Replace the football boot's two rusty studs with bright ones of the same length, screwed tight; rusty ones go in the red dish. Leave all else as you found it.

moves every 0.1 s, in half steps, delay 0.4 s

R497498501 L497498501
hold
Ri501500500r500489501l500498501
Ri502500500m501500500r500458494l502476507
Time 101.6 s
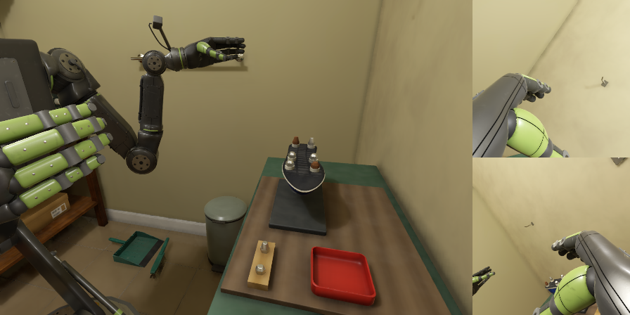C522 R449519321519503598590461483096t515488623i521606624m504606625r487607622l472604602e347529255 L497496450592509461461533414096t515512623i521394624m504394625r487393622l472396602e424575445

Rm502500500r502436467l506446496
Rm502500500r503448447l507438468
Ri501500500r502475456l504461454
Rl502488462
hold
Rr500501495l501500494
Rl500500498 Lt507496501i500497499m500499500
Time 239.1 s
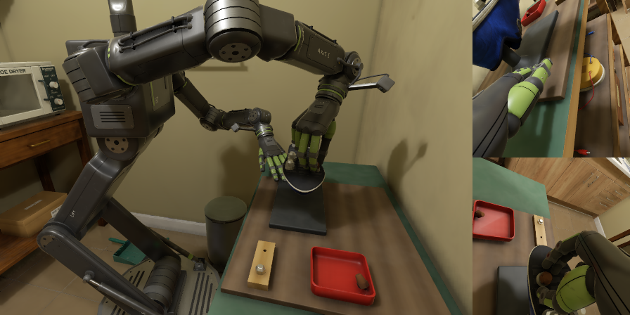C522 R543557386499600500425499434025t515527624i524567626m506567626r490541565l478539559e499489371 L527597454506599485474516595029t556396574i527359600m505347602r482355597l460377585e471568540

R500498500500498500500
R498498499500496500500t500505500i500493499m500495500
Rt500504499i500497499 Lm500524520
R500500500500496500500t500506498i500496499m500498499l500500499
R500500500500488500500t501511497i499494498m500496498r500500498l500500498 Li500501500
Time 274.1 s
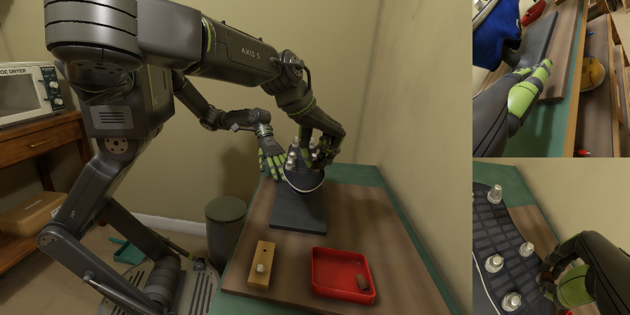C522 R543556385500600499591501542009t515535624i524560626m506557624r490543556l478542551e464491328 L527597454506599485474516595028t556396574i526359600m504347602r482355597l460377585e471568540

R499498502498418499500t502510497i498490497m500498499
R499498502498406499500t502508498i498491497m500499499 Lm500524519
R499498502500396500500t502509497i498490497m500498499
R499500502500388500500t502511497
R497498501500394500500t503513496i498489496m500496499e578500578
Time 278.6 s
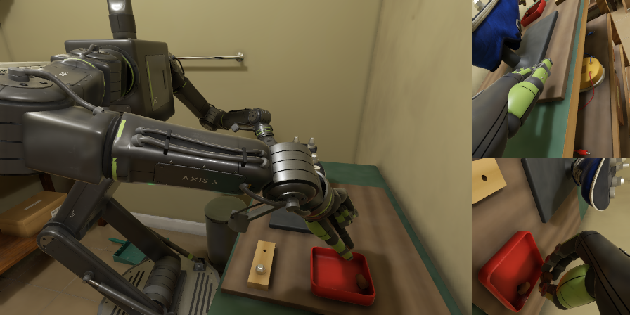C522 R545577341558579481517511598009t516534624i524560626m506557624r490543556l478542551e445514318 L527597454506599485474516595028t556396574i526359600m504347602r482355597l460377585e471568540

Li500501500
Rt502507498i498493498m500501500
R499508502t502506498i498494498r500500501l500500501 Li501497496
R499526502t502505499l501500501
R501540503i499493498r500499502l501499502 Lm501523519
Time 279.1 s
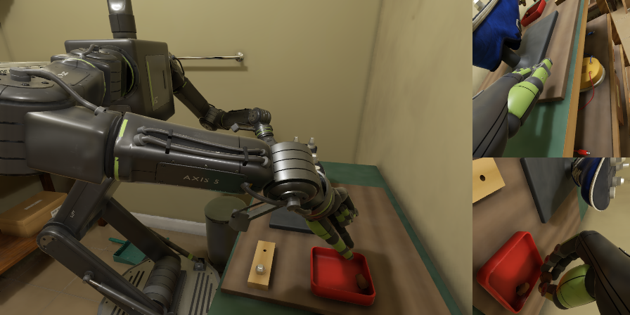C522 R545577342558579481517511598009t515534624i524559626m506557624r490543556l478542551e445514318 L527597454506599485474516595028t556396574i526360601m504347602r482355597l460377585e471568540

R501546503t502508498i499492497m500499499l501500501
R499542502t501505499i499494498
R500530500m501500500 Li500497496
R502516501m500501501r500500501l500499501
Rt502506498
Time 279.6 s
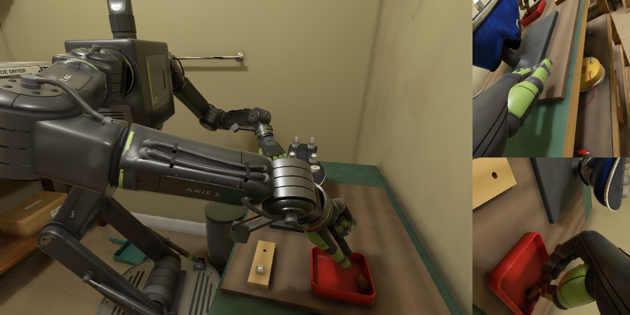C522 R545585342558579481517511598010t515533625i524559626m506558624r490542558l479541552e447516319 L527597454506599485474516595028t556396574i527360601m504347602r482355597l460377585e471568540

Rt502508498m500499500
R499502502500500500500t502509497r500500499l500500499
Rt502511497i499494498m500498499l500501499
Rt502512497i499493498m500498499r500501498l500501498
Rt501506498i500497499m500499499r500500499l501500500
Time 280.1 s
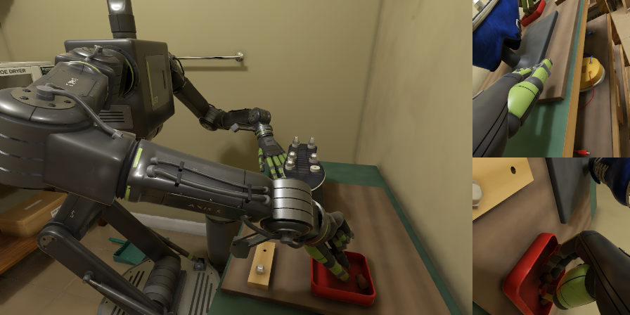C522 R545589342558579481517511598011t515532625i523559625m506558625r490542559l478540553e448518319 L527597454506599485474516595028t556396574i526360601m504347602r482355597l460377585e471568540

R499500502t500499500i500499500m500501500r500500501l500499501
R499490502503504503500t500497500i500502500m500503500 Lm502522519
R501476503511512506500t501496500i500505500m500505501
R497460501522526510500t501492500i500509500m500509501r500500502l500500502
R485450501532540516500t501494500i500508500r500500503l501499503 Lm501523520
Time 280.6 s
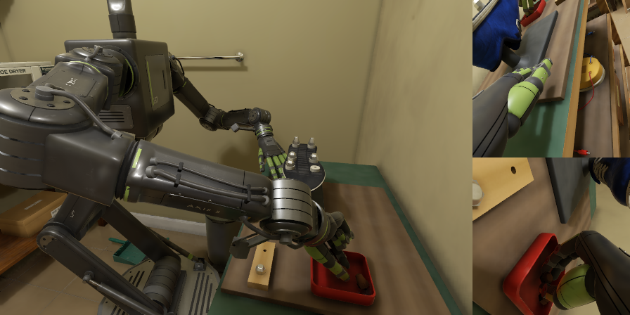C522 R545589342558579481517511598011t514532624i524559625m506558624r490542557l478541552e448518319 L527597454506599485474516595028t556396574i526360601m504347602r482355597l460377585e471568540

R464456500537550522500m500505500r500501503l501498503
R442470500537558526500t500499500m500502500r500500502l501499503
R425484500536562528500t500501500m500501500r500500502
R418494502532564529500l500500502
R416498503528562529500r500500502
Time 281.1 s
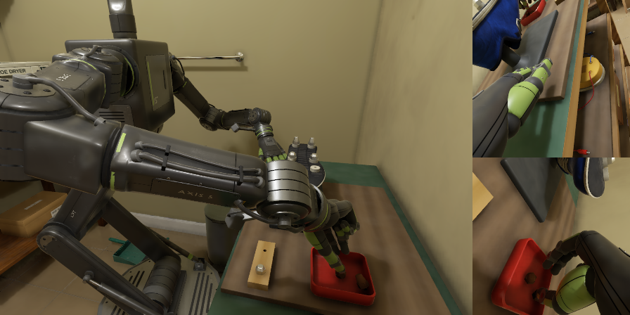C522 R541580342542589485545493589028t515525625i523568625m506567625r490542561l478539556e442514317 L527598454506599485474516595029t556396574i526359601m505346601r482355597l460377585e471568540

R418500502523560530500l500500502 Lm501523519
R429500502517554528500r500499501e448494502
R451500501509540521500r500499501e464498500
R474498501503524514500e481500499 Lm501523519
R490498503502510507500r500499501e494500498
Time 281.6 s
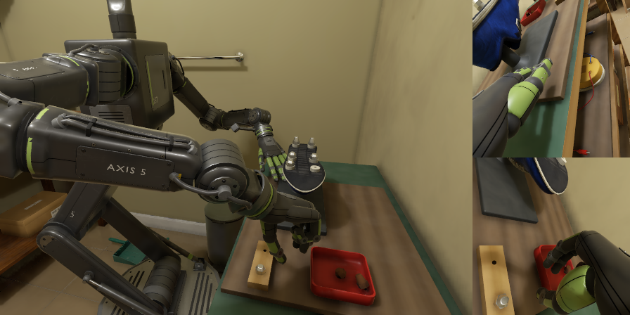C522 R517579342511599496588492547028t515526625i523569625m506568625r490542564l478539559e422509315 L527597454506599485474516595029t556396574i526359601m504346602r482355597l460377585e471568540

R499500502e499500497
Rr500499501e501500498 Lm502523519
hold
hold
Rt499499500i500501500
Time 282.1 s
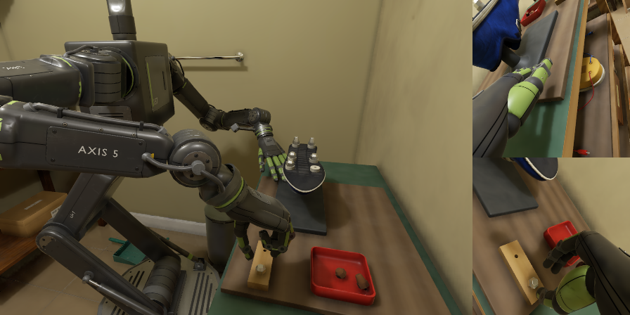C522 R509579342500600499596500527028t515526625i523569625m506568625r490541565l478539560e417509316 L527597454506599485474516595028t556396574i526359601m504347602r482355597l460377585e471568540

Rt499493501i499508502m499494497
Rt500480502i497522502m499482482
Rt500470500i496531500m499475462
Rt501470497i495528496m500482459
Rt500480496i498516496m501495470
Ri496506498m501500486
Rt500496499i497505498m501501494
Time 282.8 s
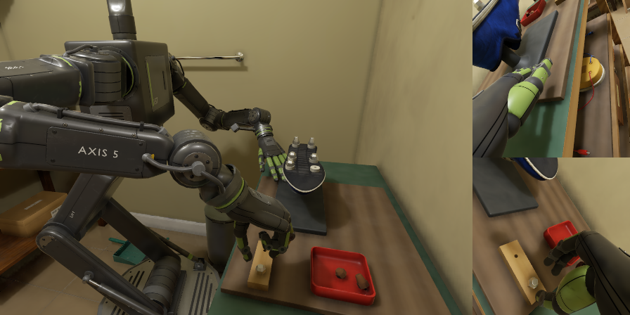C522 R509579342500600499596500527041t515513626i522583628m506555614r490540566l478539560e417509316 L527597454506599485474516595029t556396574i526359601m504347602r482355597l460377585e471568540

Rm500500497
Rt500501501i499499500
R501502503t500516501i499488501
R501508503t500517499i499488501
R501516503i500491499 Li500501500
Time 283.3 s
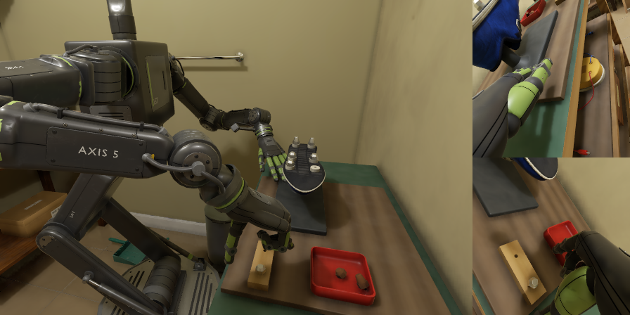C522 R509579342500600499596500527071t515488623i516603625m506544575r490540566l478539560e417509316 L527597454506599485474516595029t556396574i526359600m504347602r482355597l460377585e471568540

R501524503t500509493i500492491
R502528501t501511486i501490485 Li500497496
R502528501t501510486i501489484
R501526503t501511489i501490489
R501524503t501510495i501490496
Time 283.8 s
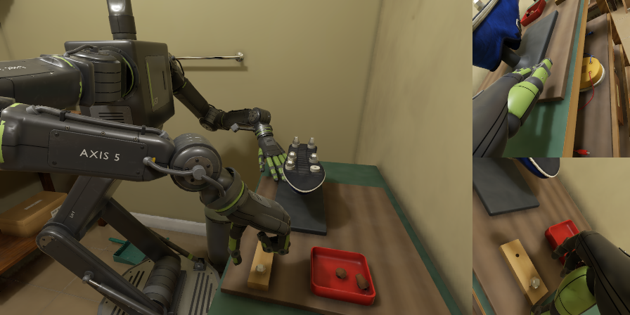C522 R509581342500600499596500527047t515505622i515590625m506544574r490540566l478539560e418509316 L527597454506599485474516595028t556396574i526361602m504347602r482355597l460377585e471568540

R502520501i501491499
R500520500t500503499i500495500
R501516503i501497500
R501512503
R502506501t500502500i500499500
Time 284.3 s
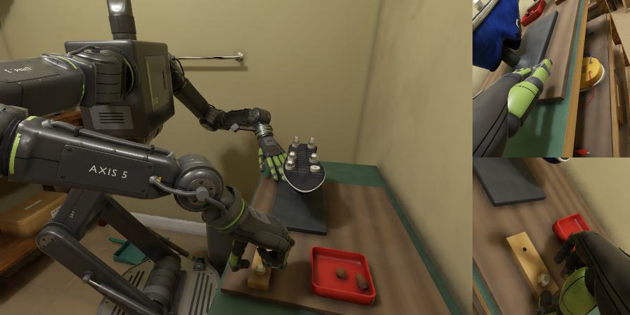C522 R509588342500600499596500527024t517520607i516574608m506544574r490540566l478539560e421510316 L527597454506599485474516595028t556396574i526360601m504347602r482355597l460377585e471568540

Rt500501500i500497499
Rt501507498i501492497m500500498r500500498l500501498
Rt500502499i500497499m500500499r499500500l501500500 Lm502523518
Rt500500501i500500501m500500501r500500501
Rt500502502i500497502l500500501
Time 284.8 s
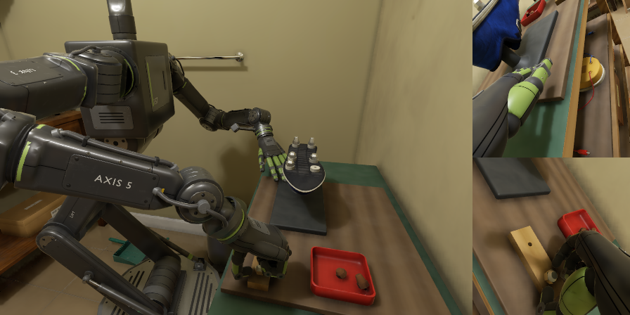C522 R509593342500600499596500527017t517524606i518568608m506544574r490540566l478539560e422510315 L527597454506599485474516595028t556396574i526360601m504347602r482355597l460377585e471568540

Rt501503501m500500501 Lm502523519
Rt501505500
Rt501505500i501495500
Rt500504500i501495500
Rt500499499i500499499 Lm502524520
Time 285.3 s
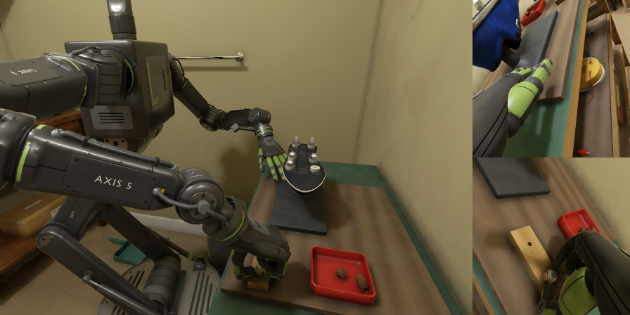C522 R509593342500600499596500527012t517527606i518564608m506543574r490540566l479539560e422510315 L527597454506599485474516595028t556396574i526360601m504347601r482355597l460377585e471568540

Rt500501498i500497498m500500498r500500498l501500498
Rt500502497i500497497m500500497r500500497 Lm502525521
R501498503t501504498i501496498m500500497l501500497
R501496503m500500497r500500497 Lm502524521
R501490503t500503499i501495498m500500497r500500497l500500498
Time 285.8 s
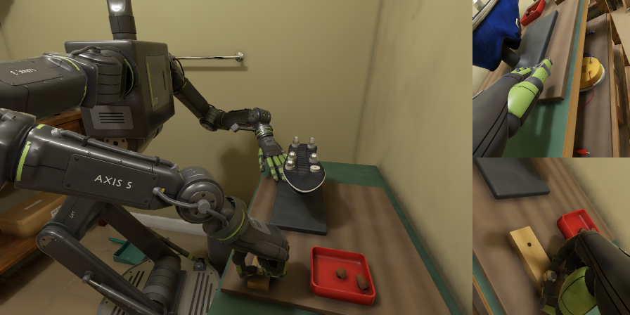C522 R509592342500600499596500527006t517530607i518559608m506543574r490540566l478539560e422510315 L527598454506599485474516595028t556396574i526360601m504346601r482355597l460377585e471568540

R501484503m500500497l500500498 Lm502524520
R501472503500496500500m500500497r500500497l500500498 Lm502523520
R504458506500492500500
R512438513499476502500m500500497r500501498l500501498 Lm502523519
R522420527499452502500 Lm502522519
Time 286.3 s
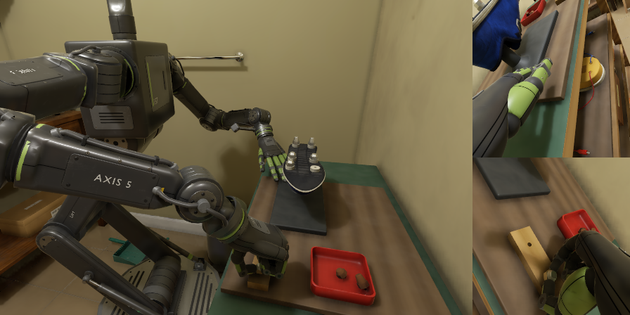C522 R509592342500600499596500527004t518532606i519560608m506544570r490540562l479539556e422510315 L527597454506599485474516595029t556396574i526359601m505346602r482355597l460377585e471568540

R532408541499426502500
R539400551500406500500m500501499r499501499l500501499
R543400558502396501500e608492508 Le512496490
R546406562501394503500 Lm502522518
R548422560500394500500
